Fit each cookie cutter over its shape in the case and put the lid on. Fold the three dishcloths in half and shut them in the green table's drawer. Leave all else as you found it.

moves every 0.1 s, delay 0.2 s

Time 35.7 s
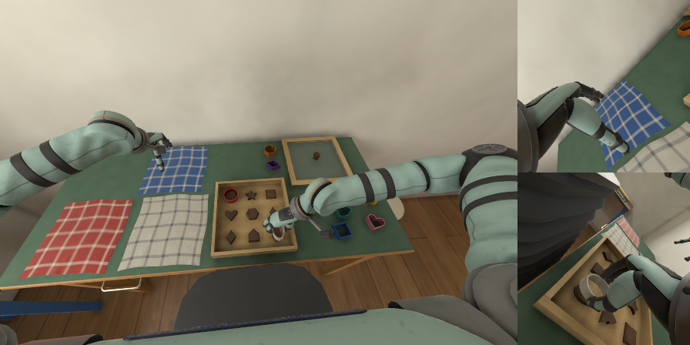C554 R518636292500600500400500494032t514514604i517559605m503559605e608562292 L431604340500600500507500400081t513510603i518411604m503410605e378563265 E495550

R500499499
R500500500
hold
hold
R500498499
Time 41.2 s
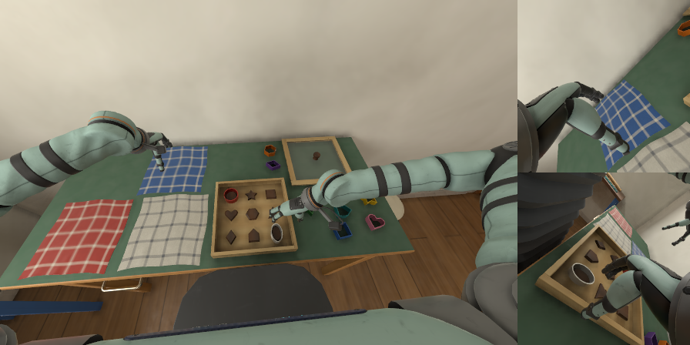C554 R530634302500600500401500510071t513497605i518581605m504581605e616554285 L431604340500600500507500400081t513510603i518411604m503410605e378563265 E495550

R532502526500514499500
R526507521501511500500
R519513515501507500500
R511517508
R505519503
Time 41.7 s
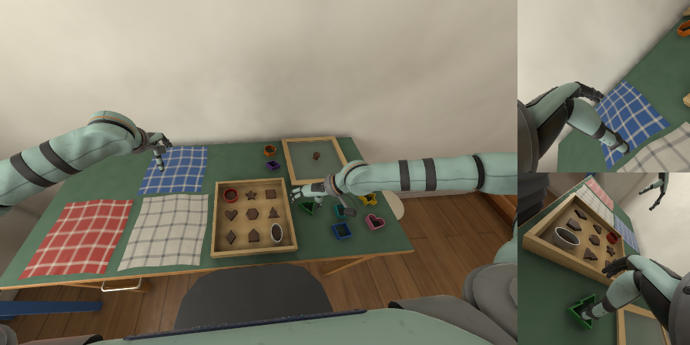C554 R546637315500600500406500535072t513497605i518581605m504581605e621552280 L430604340500600500507500400081t513510603i518411604m503410605e378563265 E495550

R502517501
R501513500
R501510499
R500506498
R499502499
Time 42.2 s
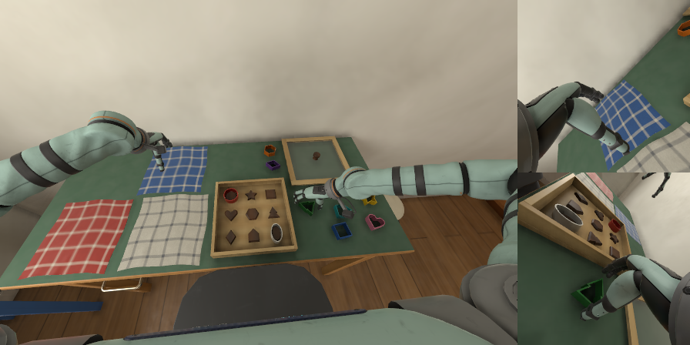C554 R549646317500600500407500536072t513497605i518581605m504581605e619557281 L430604340500600500507500400081t513510603i518411604m503410605e378563265 E495550

hold
R500499499500501500500
hold
hold
Rt500501500i500498500m500497500
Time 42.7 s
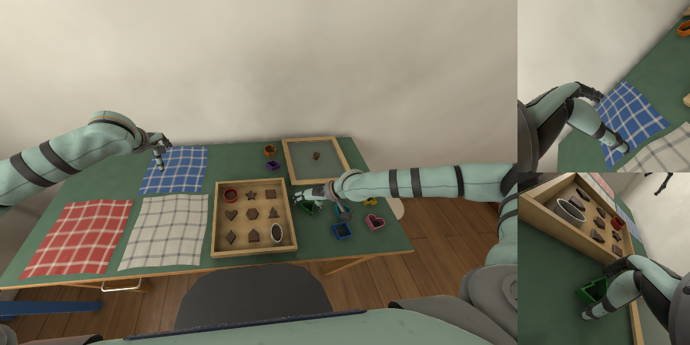C554 R548648317500600500407500536072t513497605i518581605m504581605e619558281 L430604340500600500507500400081t513510603i518411604m503410605e378563265 E495550

Rt500503500i500495500m500495500
Rt500503500m500495500
Rt500503500i500496500m500495500
Rt500503500i500495500m500495500
Ri500495500m500495500
Rt500503500i500495500m500495500
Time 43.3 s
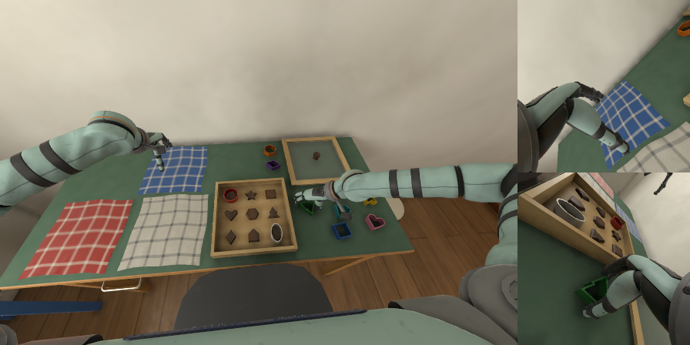C554 R548648317500600500407500536062t513500605i518575605m504575605e619558281 L430604340500600500507500400081t513510603i518411604m503410605e378563265 E495550

Ri500495500m500495500
Rt500502500i500495500m500495500
Rt500502500i500495500m500495500
Rt500503500i500495500m500495500
Ri500495500m500495500
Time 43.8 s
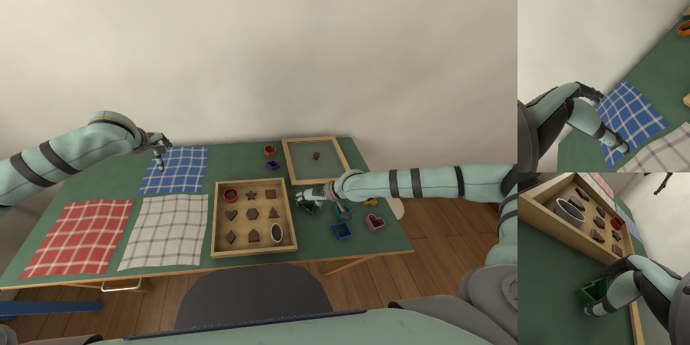C554 R548648317500600500407500536050t513504605i518567605m504566605e619558281 L430604340500600500507500400081t513510603i518411604m503410605e378563265 E495550

Ri500495500m500495500
Rt500499500i500499500m500499500
Rt500504500i500498500
Rt500510500i500496499m500499499
Rt500512500i499494499m500497499
Rt500510500
Rt500510499i499493499m500494499
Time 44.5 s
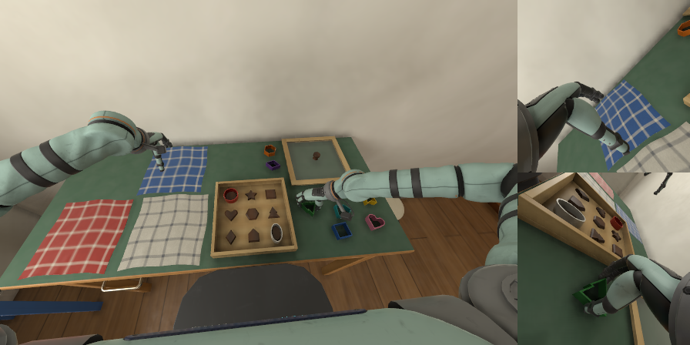C554 R548648317500600500407500536043t513507605i518562605m504563605e619558281 L430604340500600500507500400081t513510603i518411604m503410605e378563265 E495550

hold
hold
R500495499
R500491499
R500487499
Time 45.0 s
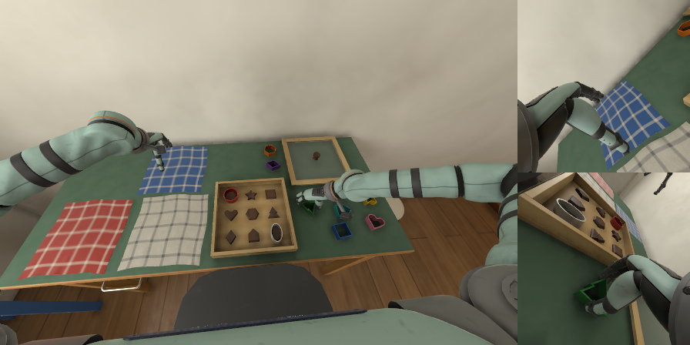C554 R548648317500600500407500536042t513507605i518561605m503562605e619558281 L430604340500600500507500400081t513510603i518411604m503410605e378563265 E495550

R499483498
R497478498500501500500
R494475498500503500500
R491478497500507500500
R488484496500511500500
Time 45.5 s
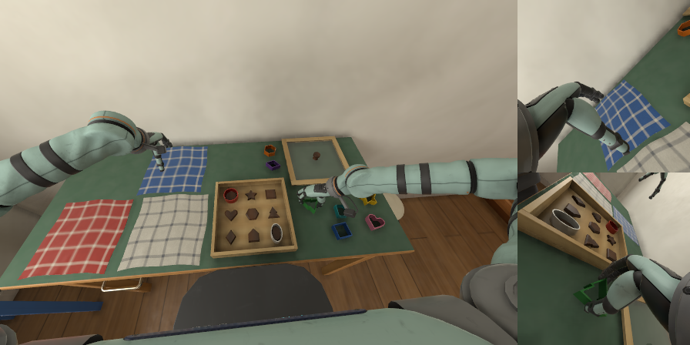C554 R547638317500600500408500539042t513507605i518561605m503562605e621552279 L430604340500600500507500400081t513510603i518411604m503410605e378563265 E495550

R486488496500514500500
R485492497500515500500
R485495497500516500500
R486498496500516500500
R486499496501515500500
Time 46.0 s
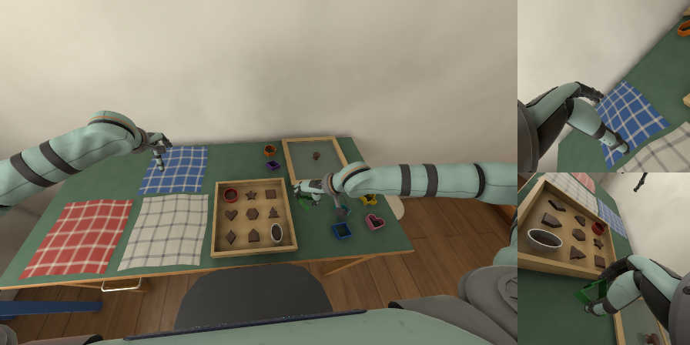C554 R541632316500600500419501558042t513507605i518561605m503562605e622559278 L430604340500600500507500400081t513510603i518411604m503410605e378563265 E495550

R486499497501515500500
R487499497500516500500
R487499496500516500500
R486499496501515500500e485519508
R486499497501515500500
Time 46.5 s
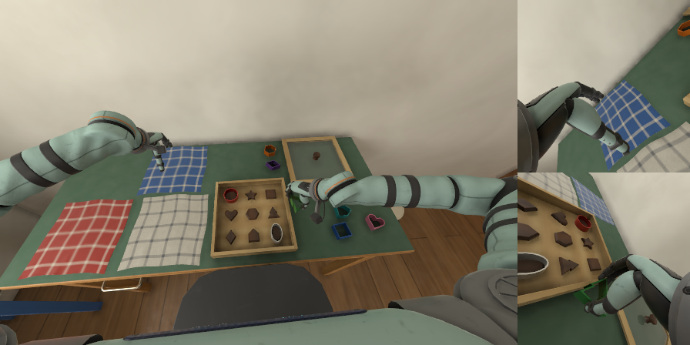C554 R532632314501600500442501582042t513507605i518561605m503562605e617571279 L430604340500600500507500400081t513510603i518411604m503410605e378563265 E495550

R486499497500516500500
R486499496500516500500
R487499496501515500500
R487499496501515500500
R487499496500515500500
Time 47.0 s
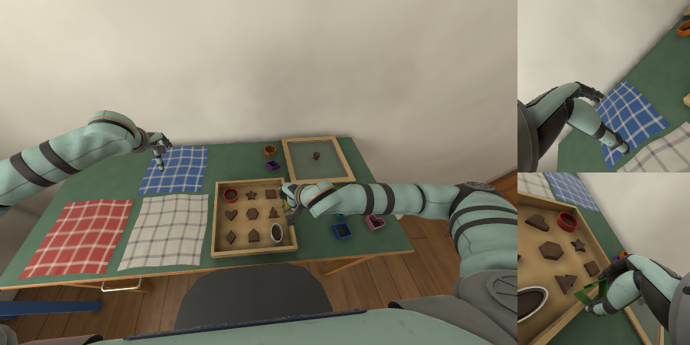C554 R525633313500600500467500594042t513507605i518561605m503562605e607583283 L431604340500600500507500400081t513510603i518411604m503410605e378563265 E495550

R487500497500515500500
R488503497501511500500
R491507497501506500500
R494508498500504499500e490507501
R496506498
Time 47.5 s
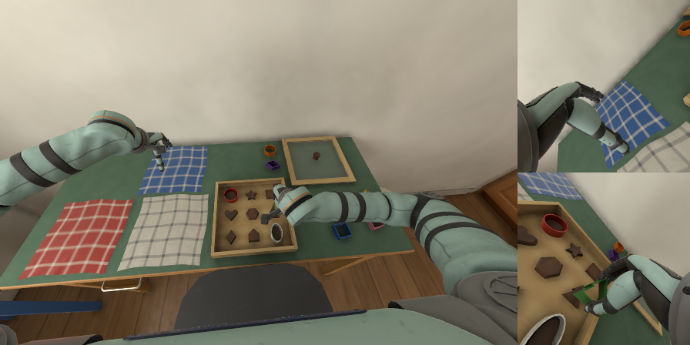C554 R518634312500600500491500600042t513507605i518561605m503562605e595593283 L431604340500600500507500400081t513510603i518411604m503410605e378563265 E495550

hold
hold
hold
R500500499
R500502500
R500504500
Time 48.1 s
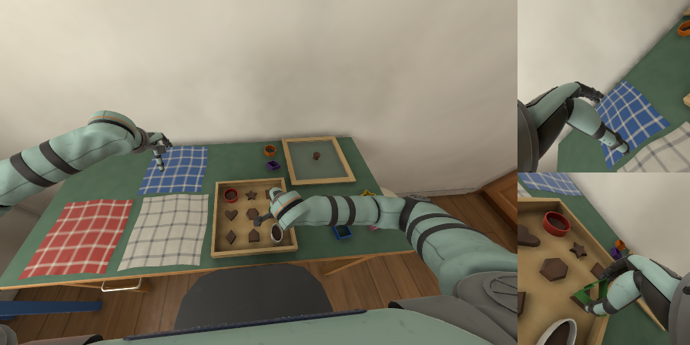C554 R517636312501600500493500600042t513507605i518561605m503562605e593594284 L431604340500600500507500400081t513510603i518411604m503410605e378563265 E495550

R500504500500499501500
R499504500
R499504500500499500500
R500504500
R500504500501499500500
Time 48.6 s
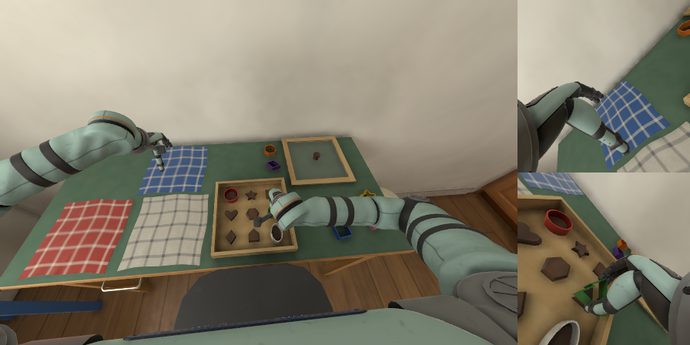C554 R516640312500600500492500600042t513507605i518561605m503562605e593595284 L431604340500600500507500400081t513510603i518411604m503410605e378563265 E495550

R500504499
R500504499
R500504499
R501503499
R501503499
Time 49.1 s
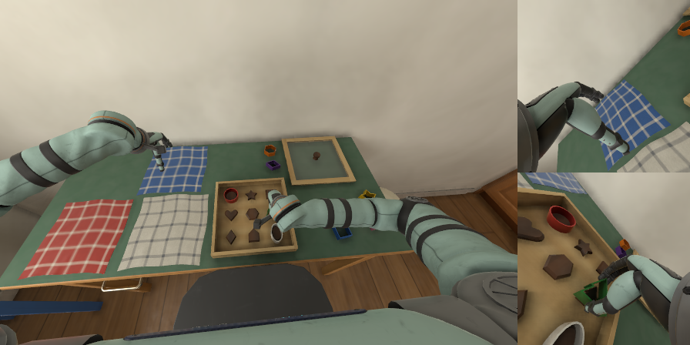C554 R516643313500600501491499600042t513507605i518561605m503562605e593595283 L431604340500600500507500400081t513510603i518411604m503410605e378563265 E495550

R500502499
R500501499
R500501499
R501501499
R501500499
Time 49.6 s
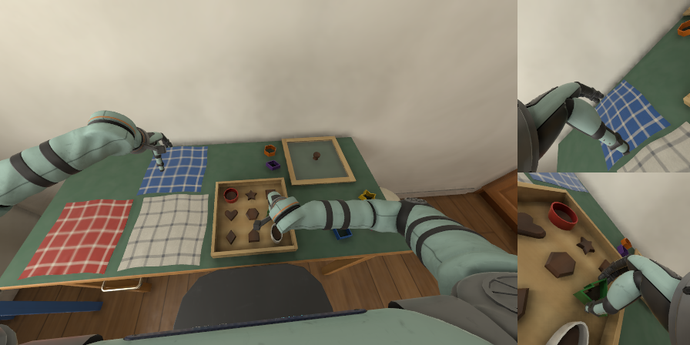C554 R516645313500600501491499600042t512507605i518561605m503562605e593596283 L431604340500600500507500400081t513510603i518411604m503410605e378563265 E495550

R500500499
R500501499
R500501499
R500502499
hold
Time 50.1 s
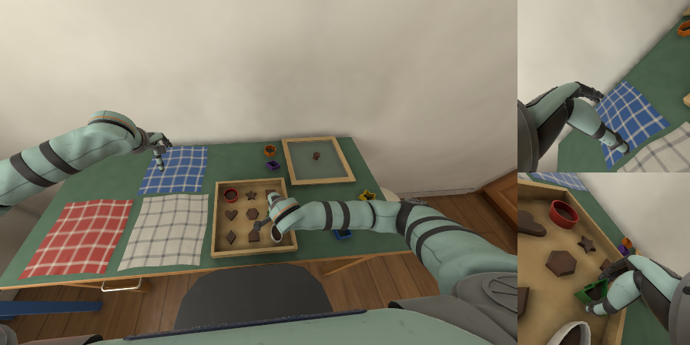C554 R516645313500600501491499600042t512507604i518560605m503562605e593596283 L430604340500600500507500400081t513510603i518411604m503410605e378563265 E495550

R500499499
hold
hold
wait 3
Ri499496499
Rt500504500i500498500m501498500
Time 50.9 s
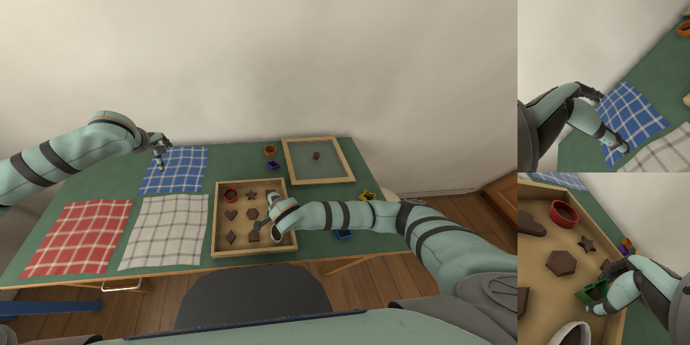C554 R516645313500600501491499600044t512505604i518561605m503563605e592596282 L431604340500600500507500400081t513510603i518411604m503410605e378563265 E495550

Rt500499500i500501500m500501500
Rt500499500
Rt500498500i500502500m500502500
Rt500498500i500502500m500502500
Rt500496500i500504500m500504500
Rt500494500i500514500m501514500
Rt501496500i500512500m501515499
Rt501500500m501508500
Rt501503500m501500500
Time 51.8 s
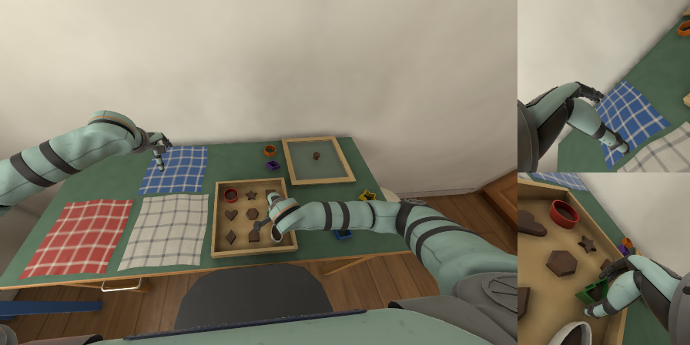C554 R516646313500600501491499600059t512500604i518571606m503573606e592596282 L431604340500600500507500400081t513510603i518411604m503410605e378563265 E495550

Rt500503500
Rm500498500
hold
hold
R501495499
R501492499
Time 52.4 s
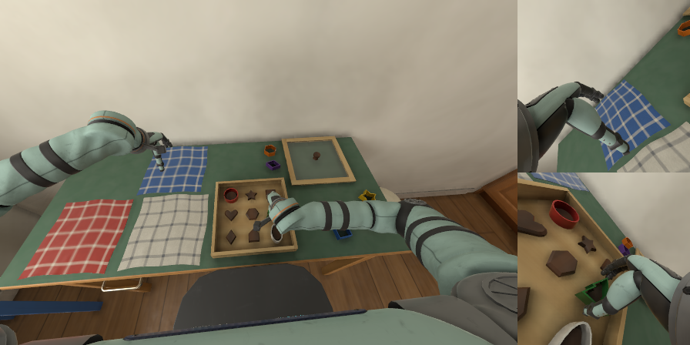C554 R516645313500600501491499600060t513502604i518575605m504576605e593596282 L431604340500600500507500400081t513510603i518411604m503410605e378563265 E495550

R501488500
R502485499t500499500i500501500m500501500
R510482499
R519480499
R529483500499501500500e527481497
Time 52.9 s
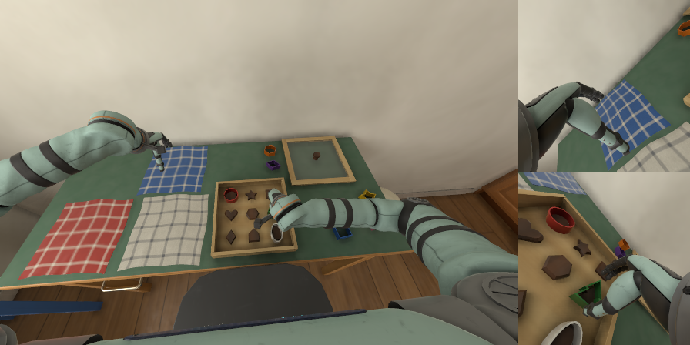C554 R519638312500600501491499600062t513502604i518576605m504576605e595595282 L431604340500600500507500400081t513510603i518411604m503410605e378563265 E495550

R537487500e534477493
R541493500500501500500e536476487
R542498500500502500500e535476483
R541500500e533474481
R541500499500502500500e530473480
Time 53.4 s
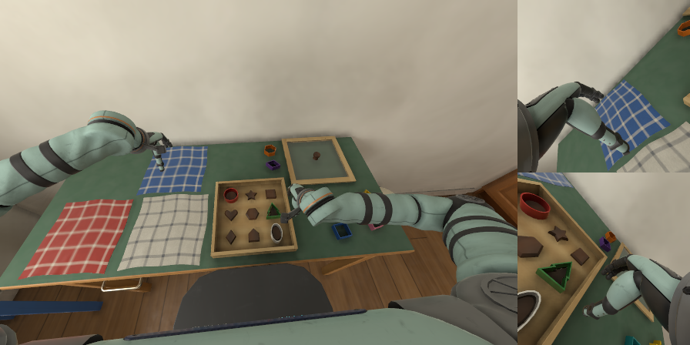C554 R537634313500600500493500600062t513502604i518576605m504577605e613582276 L430604340500600500507500400081t513510603i518411604m503410605e378563265 E495550

R541500500
R541500500500501500500
R541500500500502500500
R541500499
R541500499499502499500
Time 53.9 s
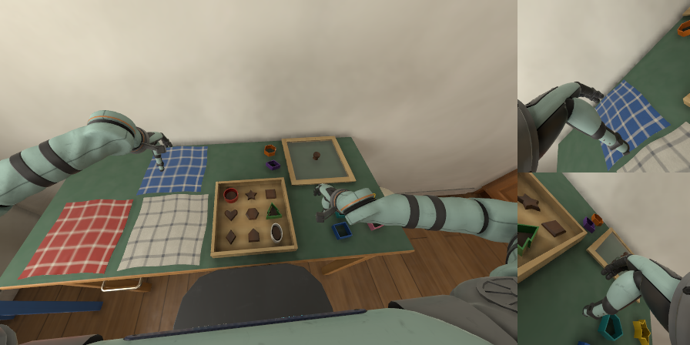C554 R562634312499600500496500600062t513502604i518576605m504577605e628566264 L430604340500600500507500400081t513510603i518411604m503410605e378563265 E495550

R539501500
R530508500500501500500
R520515499
R512518499
R506518499
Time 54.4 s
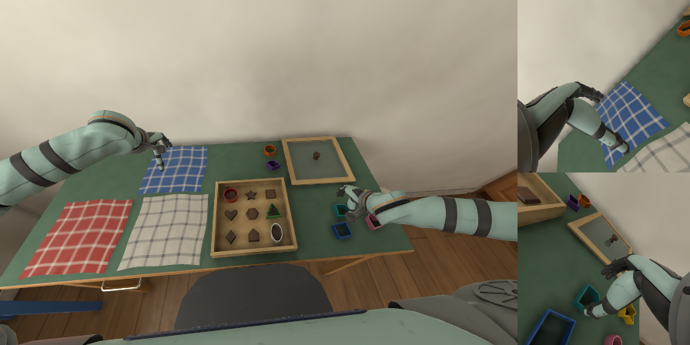C554 R579639312500600500498500600062t513502604i518576605m504577605e633556255 L430604341500600500507500400081t513510603i518411604m503410605e378563265 E495550

R502515499e498510502
R500512499e498508503
R499509499
R500506499
R500502499
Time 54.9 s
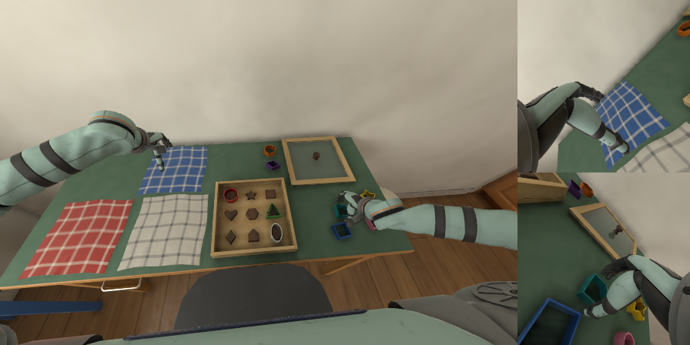C554 R580647312500600499498501600062t513502604i518576605m504577605e632561255 L430604341500600500507500400081t513510603i518411604m503410605e378563265 E495550

hold
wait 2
Rt500503500i500498500m500497500
Rt500505500i500495500m500495500
Rt500505500m500495500
Rt500505500i500495500m500495500
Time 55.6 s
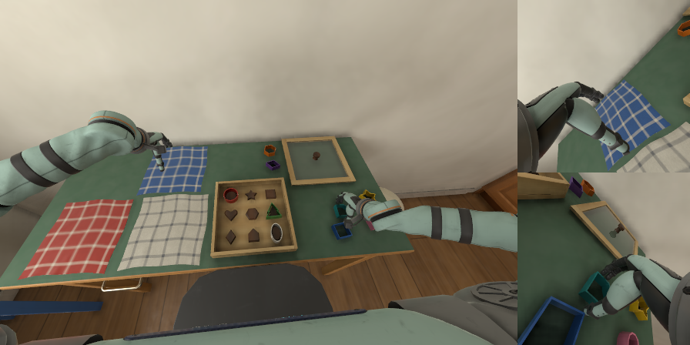C554 R580648312500600500498500600057t513504604i518574605m504574605e632562255 L430604341500600500507500400081t513510603i518411604m503410605e378563265 E495550

Rt500505500i500495500m500495500
Rt500504500i500495500m500495500
Rt500504500i500495500m500495500
Rt500504500i500495500m500495500
Rt500504500i500495500m500495500
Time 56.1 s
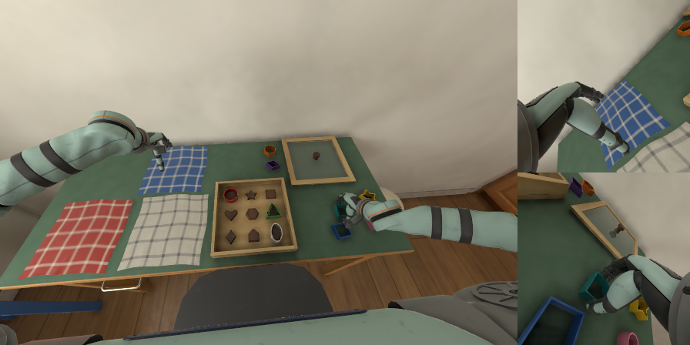C554 R580648312500600500498500600042t513511604i518566605m504566605e632562255 L430604341500600500507500400081t513510603i518411604m503410605e378563265 E495550

Rt500501500i500499500m500499500
Rt500507499i500497499m500499499
Rt501512499i500494499m500498499
Rt501513498i500493499m500496499
Rt501513498i499491499m500495499
Rm500494499
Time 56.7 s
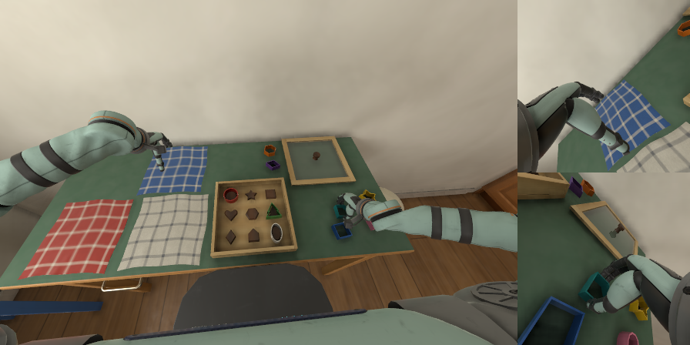C554 R580648312500600500498500600040t513512604i518564605m504565605e632562255 L430604341500600500507500400081t513510603i518411604m503410605e378563265 E495550

hold
hold
R500495499
R500491499
R500487499
